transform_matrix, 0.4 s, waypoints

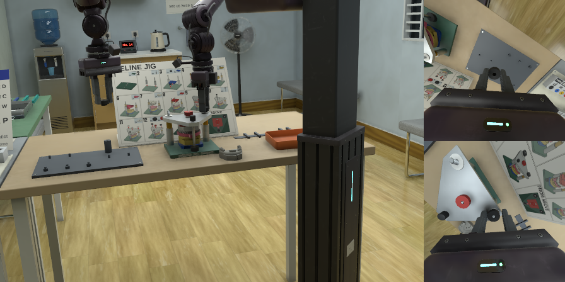R 367 -73 128, 0 0 -100, 41 -91 0, 34. L 489 235 196, 0 0 -100, 24 97 0, 25. Base. Camera -602 1089 413, 61 -75 -26, -78 -62 -5
right matrix: 0.911 0.412 0.003 0.367 0.412 -0.911 -0.002 -0.073 0.002 0.004 -1.000 0.128; gripper: 0.034
left matrix: -0.970 0.243 0.004 0.489 0.243 0.970 -0.003 0.235 -0.005 -0.002 -1.000 0.196; gripper: 0.025
base: 0.000 0.000 0.000

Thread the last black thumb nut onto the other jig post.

right matrix: 0.191 0.982 0.003 0.367 0.982 -0.191 -0.002 -0.074 -0.002 0.003 -1.000 0.128
left matrix: -0.970 0.244 0.004 0.488 0.244 0.970 -0.003 0.235 -0.004 -0.002 -1.000 0.196; gripper: 0.017
